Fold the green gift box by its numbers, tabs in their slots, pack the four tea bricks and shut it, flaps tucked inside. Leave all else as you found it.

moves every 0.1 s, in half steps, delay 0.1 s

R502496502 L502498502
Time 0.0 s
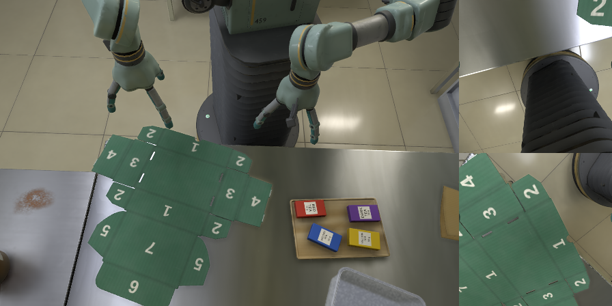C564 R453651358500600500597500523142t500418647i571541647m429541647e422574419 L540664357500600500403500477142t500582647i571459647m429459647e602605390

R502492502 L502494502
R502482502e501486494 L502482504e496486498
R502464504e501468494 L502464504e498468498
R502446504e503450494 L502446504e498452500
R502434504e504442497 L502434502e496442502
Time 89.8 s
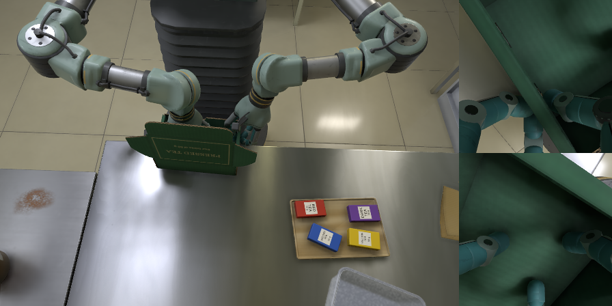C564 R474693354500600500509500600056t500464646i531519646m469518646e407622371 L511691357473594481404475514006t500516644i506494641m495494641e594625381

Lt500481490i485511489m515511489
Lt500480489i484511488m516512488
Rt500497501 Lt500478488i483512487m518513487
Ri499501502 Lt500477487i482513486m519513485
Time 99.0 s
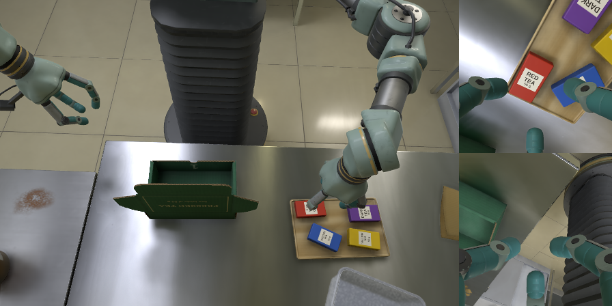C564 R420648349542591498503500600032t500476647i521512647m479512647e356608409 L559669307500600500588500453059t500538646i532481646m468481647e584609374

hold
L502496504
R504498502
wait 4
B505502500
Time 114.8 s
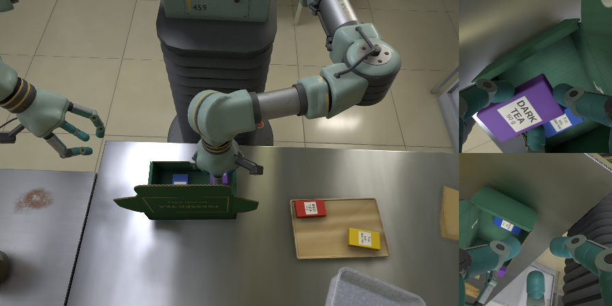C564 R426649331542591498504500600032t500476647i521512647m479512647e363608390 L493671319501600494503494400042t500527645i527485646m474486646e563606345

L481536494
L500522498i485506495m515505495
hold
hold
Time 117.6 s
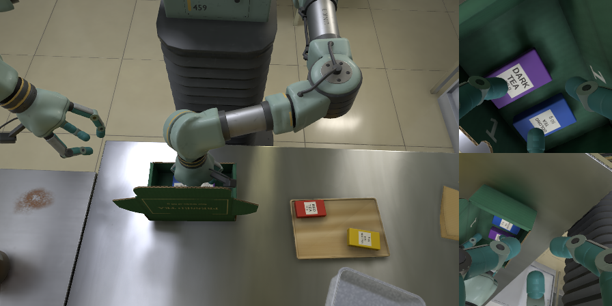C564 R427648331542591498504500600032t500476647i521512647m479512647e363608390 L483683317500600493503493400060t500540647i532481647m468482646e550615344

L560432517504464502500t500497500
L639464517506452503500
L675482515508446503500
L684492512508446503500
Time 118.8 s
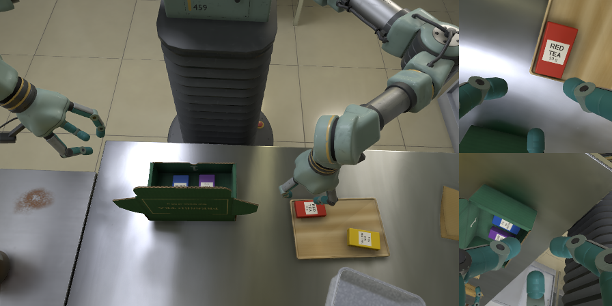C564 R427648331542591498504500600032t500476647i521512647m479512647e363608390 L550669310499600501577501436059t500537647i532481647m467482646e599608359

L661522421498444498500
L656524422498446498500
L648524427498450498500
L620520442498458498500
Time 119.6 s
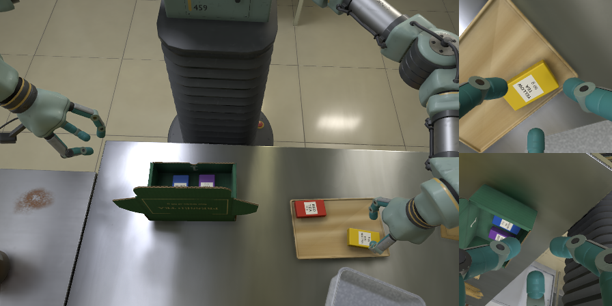C564 R427648331542591498504500600032t500476647i521512647m479512647e363608390 L591676289500600500598500480059t500537647i532481647m467482646e600613360

hold
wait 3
L498498502
hold
hold
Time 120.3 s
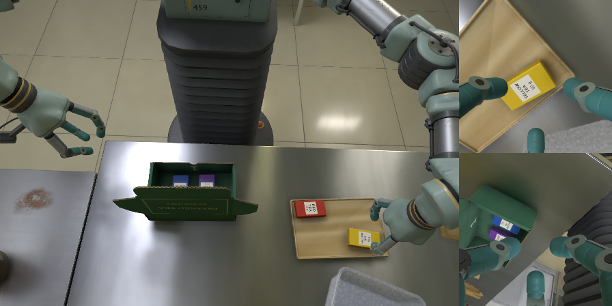C564 R427648331542591498504500600032t500476647i521512647m479512647e363608390 L591676289500600500598500481059t500537647i532481647m467482646e600613359

hold
L496514502500496500500
L494534499500492500500
L494558497500492500500
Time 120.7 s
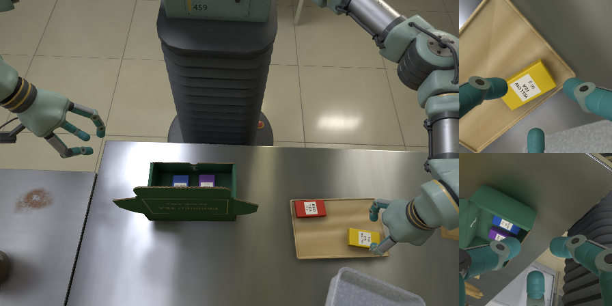C564 R427648331542591498504500600032t500476647i521512647m479512647e363608390 L591676288500600500598500481059t500537647i532481647m467482646e599613359

L496568500500492500500
L496562500
L498548502t500495500i496502500m503501501
L500528504t500489500i490506500m510505501
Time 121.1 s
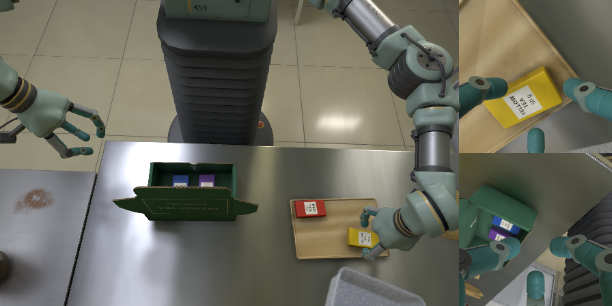C564 R427648331542591498504500600032t500476647i521512647m479512647e363608390 L590688288500600500599500486058t500537647i532481647m467482646e597619358

L500516504t500497499i496503499m504502499
Lt500493498i490506497m510506497
Lt500490497i486507495m514507495
Lt500489497i486507495m514507495
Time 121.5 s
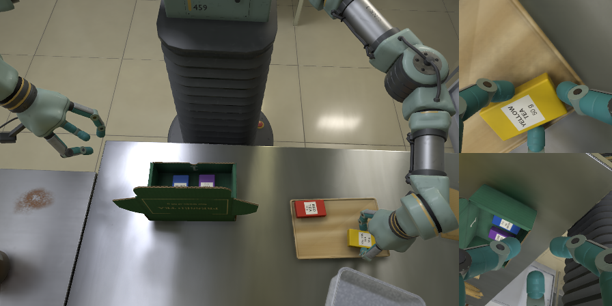C564 R427648331542591498504500600032t500476647i521512647m479512647e363608390 L590691288500600500599500486045t500530646i526486646m472485646e597622358

hold
L500500504t500491497
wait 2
L500482504
L497462506500502500500
L487428510500506500500
L465408520500514500500
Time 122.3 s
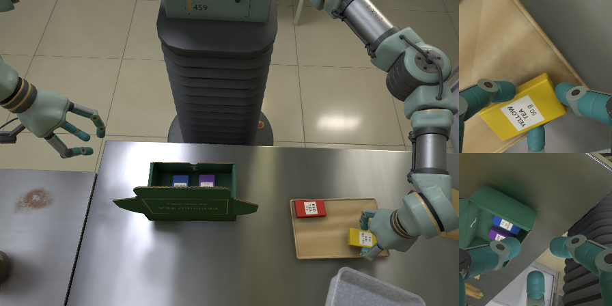C564 R427648331542591498504500600032t500476647i521512647m479512647e363608390 L590688288500600500599500485043t500529646i526486646m473485646e597621358

L423416541500528500500
L380440562500544500500
L352464577500554500500
L339472581502558502500
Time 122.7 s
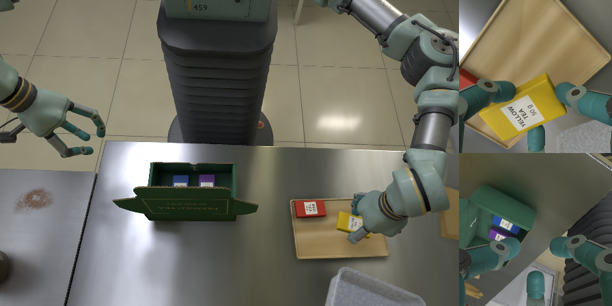C564 R427648331542591498504500600032t500476647i521512647m479512647e363608390 L576676294501600500595499468043t500529646i526486646m473485646e601613360

L337476583502558502500
L337476583502560502500
L337476583500560500500
L337476579500560500500
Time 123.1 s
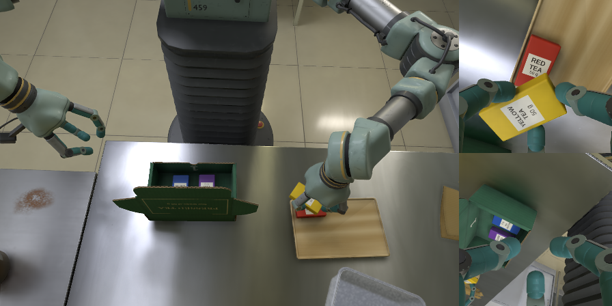C564 R427648331542591498504500600032t500476647i521512647m479512647e363608390 L549672308500600500579500438043t500529646i526486646m473485646e599610359

L333478568500558500500
L328482554500558502500
L323488533498558502500
L321494515496560502500
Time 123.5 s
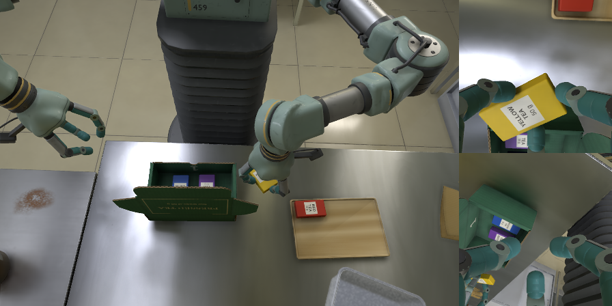C564 R427648331542591498504500600032t500476647i521512647m479512647e363608390 L520669319501600499553499415043t500529646i526486646m473485646e586608352

L321498501494558499500i487505496m514505496
L321500495492558499500
L326504493492554499500
L340512493492550499500e339512497
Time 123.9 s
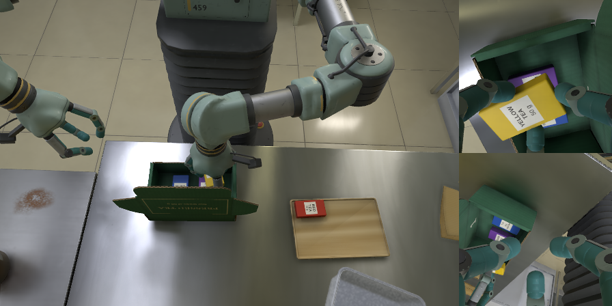C564 R426649331542591498504500600032t500476647i521512647m479512647e363608390 L490669319501600496521496402044t500528646i526485646m473484646e560606345

L386530492494536499500i486506495m514507495e379528502
L438544493496522500500
L481536494
hold
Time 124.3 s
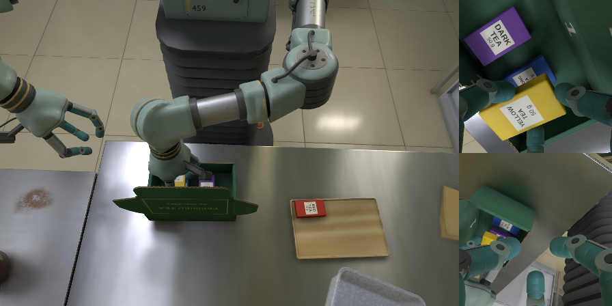C564 R426649331542591498504500600032t500476647i521512647m479512647e363608390 L471673317501600493502493400043t500528646i526485646m473484646e538609344

hold
L502498502
hold
hold
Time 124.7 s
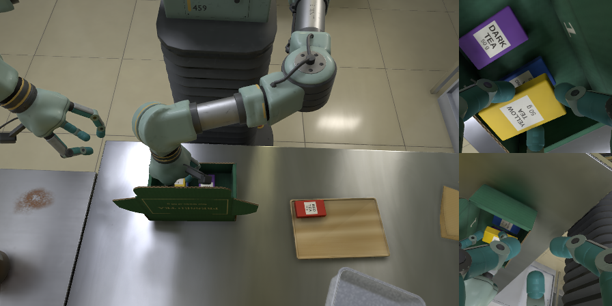C564 R427648331542591498504500600032t500476647i521512647m479512647e363608390 L471676317500600493501493400043t500528646i526485646m473484646e537611344

hold
hold
L508496503
hold
hold
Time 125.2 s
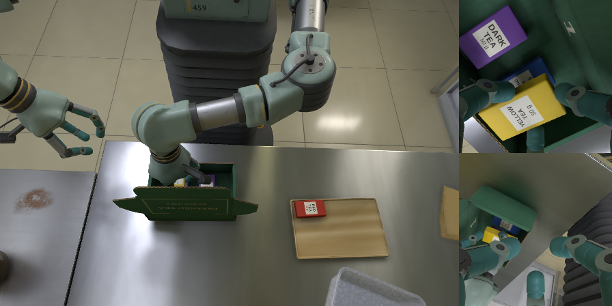C564 R426648331542591498504500600032t500476647i521512647m479512647e363608390 L471676317500600493501493400043t500528646i526485646m473484646e537611344

hold
hold
L502514500500498500500
L502530496
L503546494
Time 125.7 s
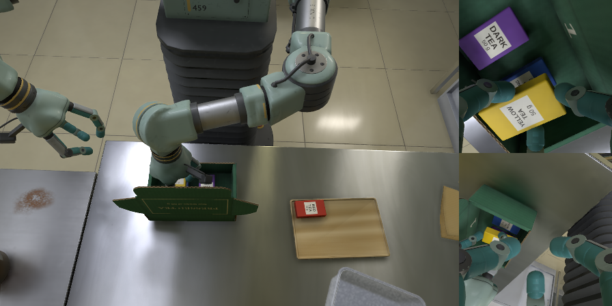C564 R426648331542591498504500600032t500476647i521512647m479512647e363608390 L471677317500600493501493400043t500528646i526485646m473484646e538611344

L503548492500498500500
L503542494
L502532498
L502518500
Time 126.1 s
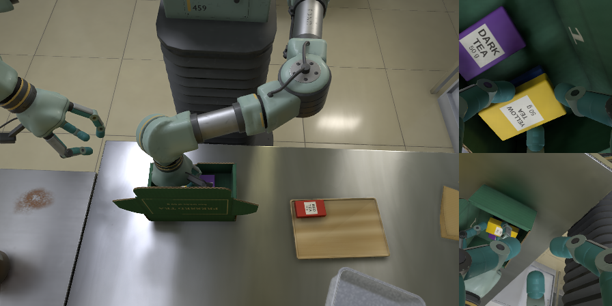C564 R426648331542591498504500600032t500476647i521512647m479512647e363608390 L471685315501600493502493400043t500528646i526485646m473484646e537616344

hold
hold
Li485504495m514505495
hold
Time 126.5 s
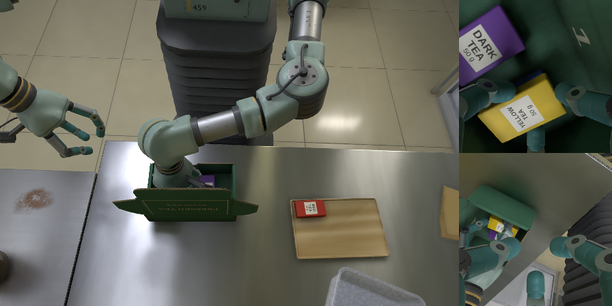C564 R427648331542591498504500600032t500476647i521512647m479512647e363608390 L471687315500600493502493400043t500529646i526486646m473485646e536618344

hold
L503502504t500496498i493502498m507502498
L503502506t500501500i500501500m500500501
Lt500501500i501499500m499499500
L503498504t500502500i502498500m498499500
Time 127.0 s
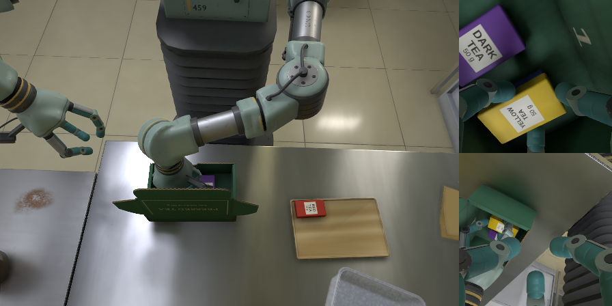C564 R426648331542591498504500600032t500476647i521512647m479512647e363608390 L471687315500600493502493400045t500529646i527486646m472485646e536618344

L502492502t500504500i503498500m497498500
L504482502t500506500i504497500m496497500
L514464504t500505500
L531446508t500505500m499498500
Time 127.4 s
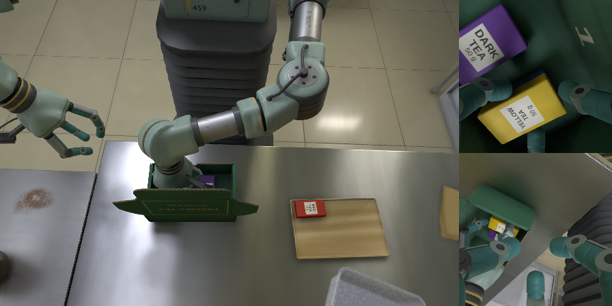C564 R426649331542591498504500600032t500476647i521512647m479512647e363608390 L471687315501600493502493400053t500533646i530483646m469483646e536618344

L565426510
L599414516i501499501
L631422518504498500500t500500501
L649442520506500501500
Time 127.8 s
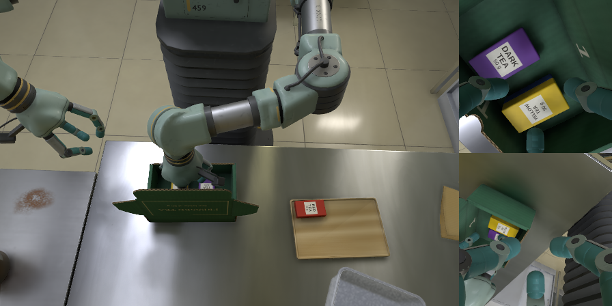C564 R426648331542591498504500600032t500476647i521512647m479512647e363608390 L480677316500600493502493400059t500538646i532482646m468481646e546610344

L661466519508502501500t500499500
L664484514508510499500
L661496503508532499500
L652504490508558499500
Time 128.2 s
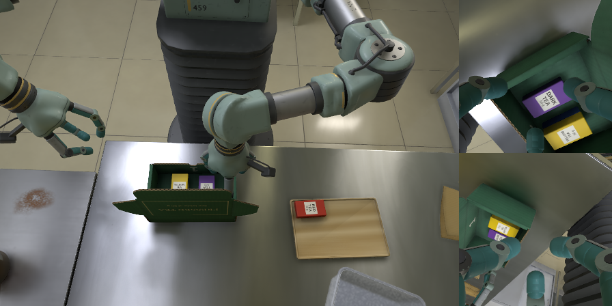C564 R427648331542591498504500600032t500476647i521512647m479512647e363608390 L505669319500600496501496400059t500537647i533481647m468481646e571605347

L634510478506588499500
L614516471504606498500
L599518466502618498500
L591518465500622498500
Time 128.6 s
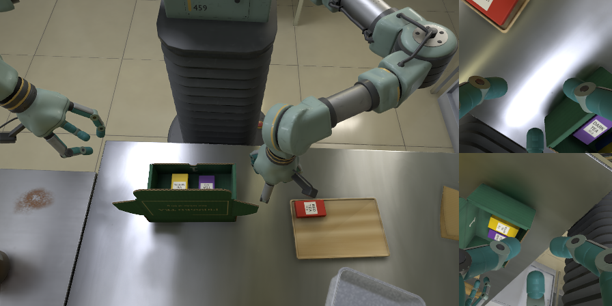C564 R427648331542591498504500600032t500476647i521512647m479512647e363608390 L529671316499600500460500408059t500537646i533481647m468481646e588603354

L589518466498624500500
L586516470498622500500
L578514475500606500500
L561510481500582500500
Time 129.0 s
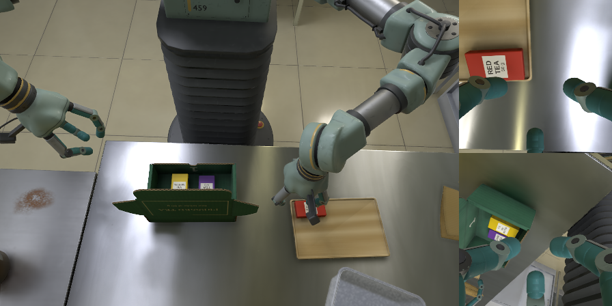C564 R426648331542591498504500600032t500476647i521512647m479512647e363608390 L544674310500600500410500456059t500537646i533481647m468481646e595602357

L536506488500550500500
L517502496
L504500500500508500500
L502498502
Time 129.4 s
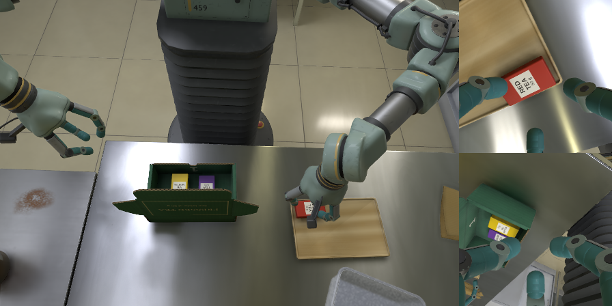C564 R427648331542591498504500600032t500476647i521512647m479512647e363608390 L551676307500600500400500492059t500537646i533481647m468481646e597602359

hold
hold
L502516502
L502536504
L502558504500502500500
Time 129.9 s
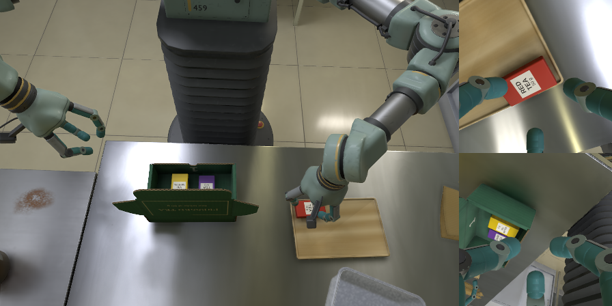C564 R427648331542591498504500600032t500476647i521512647m479512647e363608390 L552676307500600500400500493059t500537646i533481647m468481646e597602359

L502568502
L502562502
L502548502t500496500i496502499m503502500
L502528502t500489500i490506499m509506500
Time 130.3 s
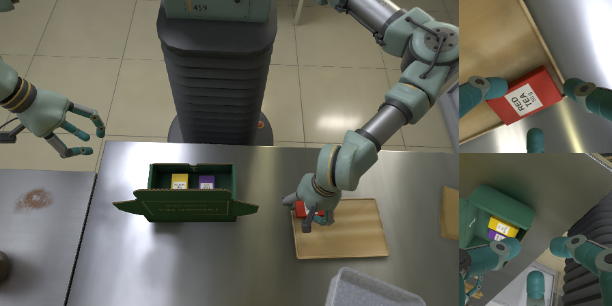C564 R427648331542591498504500600032t500476647i521512647m479512647e363608390 L552687307500600501400500493059t500537646i533481647m468481646e597608358

L502516504t500497500i495503499m504503500
L500506502t500498500i499501500m501501500
Lt500497499i497501499m503501499
Lt500492498i491505497m509505497
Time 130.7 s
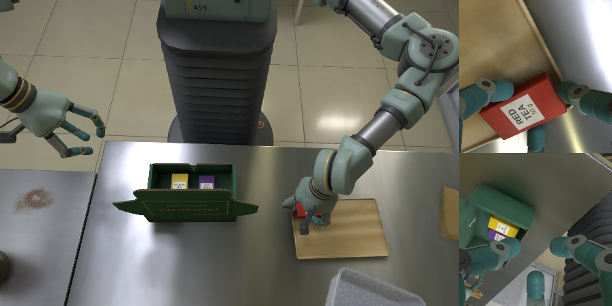C564 R427648331542591498504500600032t500476647i521512647m479512647e363608390 L552691307500600500400500493047t500531647i528485646m472485646e597611358

Lt500489496i486508495m514508495
L502498502i486508495
Li486507495
Lm513506495
hold
hold
hold
L500498504
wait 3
L500482502
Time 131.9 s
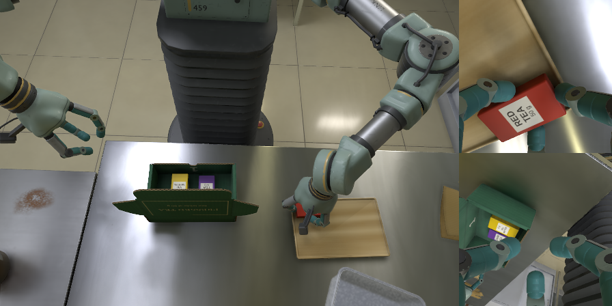C564 R427648331542591498504500600032t500476647i521512647m479512647e363608390 L552692307500600500400500493043t500528645i527486646m474486646e597611357

L500464502500498500500
L494432503498490500500
L483412508500478500500
L458416517500444500500
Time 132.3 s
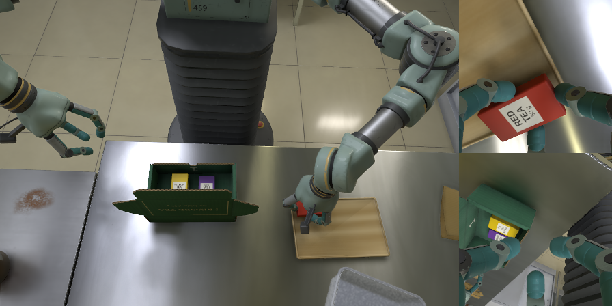C564 R427648331542591498504500600032t500476647i521512647m479512647e363608390 L551687307500600500400500492043t500528645i527486646m474486646e597608358

L434436526500412500500
L417456534500388500500
L413466536500378500500i486506495m514505495
L413470538500374500500
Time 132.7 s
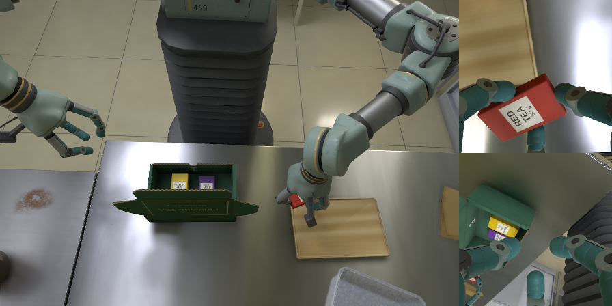C564 R427648331542591498504500600032t500476647i521512647m479512647e363608390 L544676310500600500408500460043t500528645i527486646m474486646e594603357

L409472539500374500500
L395474540498380500500
L379478536498392502500
L358484523494422501500
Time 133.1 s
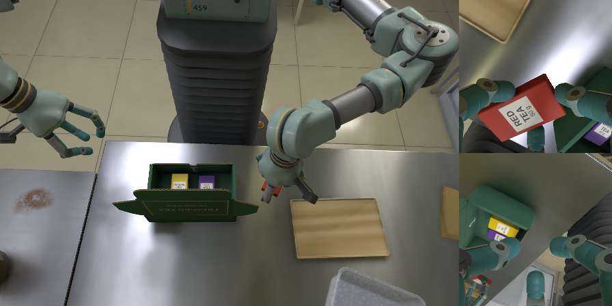C564 R427648331542591498504500600032t500476647i521512647m479512647e363608390 L526671316500600500465500406043t500528645i527486646m474485646e587603353

L346492508492450501500
L343504497492476501500
L356516493492490501500
L400532492e401538482
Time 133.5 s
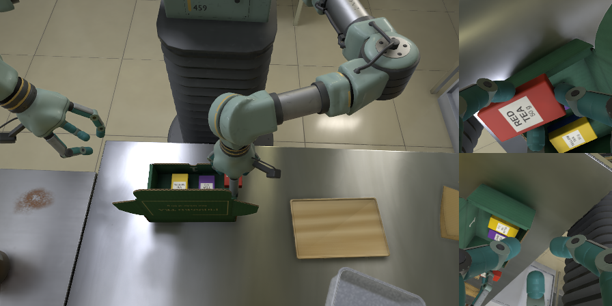C564 R426648331542591498504500600032t500476647i521512647m479512647e363608390 L502669319501600496501496400043t500528645i527486646m474485646e567604346

L449540492e447540492
L487534494498500502500
Lt500492498i485505495
hold
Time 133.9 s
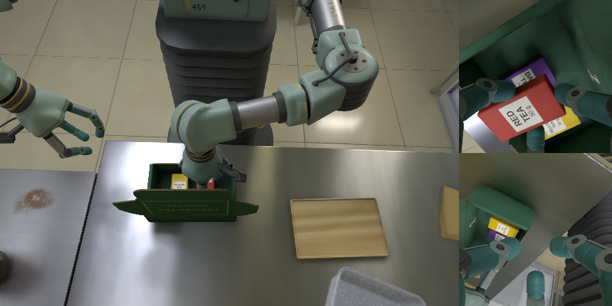C564 R426649331542591498504500600032t500476647i521512647m479512647e363608390 L488676317501600494502494400043t500528645i527486646m474485646e555610344

hold
hold
L500514500
L501530494
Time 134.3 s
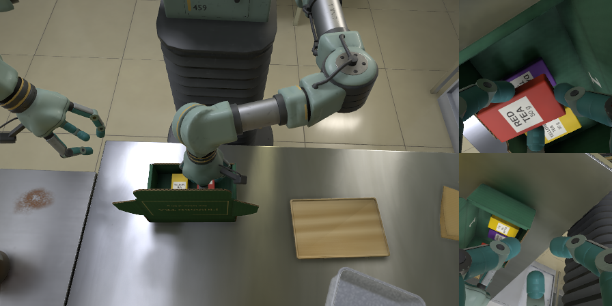C564 R427648331542591498504500600032t500476647i521512647m479512647e363608390 L488676317500600493502493400043t500528646i526485646m474485646e555610344

L503546490
L503548490
L503542494
L502532498
